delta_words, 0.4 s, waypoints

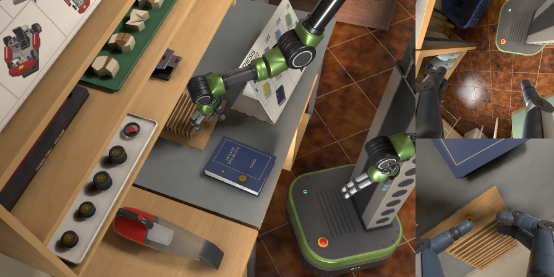R -118 1395 979, -24 97 -8, -73 -23 -64, 36, tips 0 -27 129, 12 26 131, -12 26 131. L 412 1367 668, -27 96 -6, 94 28 22, 126, tips 0 75 145, 12 -74 147, -12 -74 147. Base. Camera 1485, -6 84 55, 100 8 0

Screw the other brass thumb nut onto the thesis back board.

R left 1 away 30 tipaway 6 ccw 27 tipright 9 close 1t500500500i500500500m500500500 L right 0 B500500500
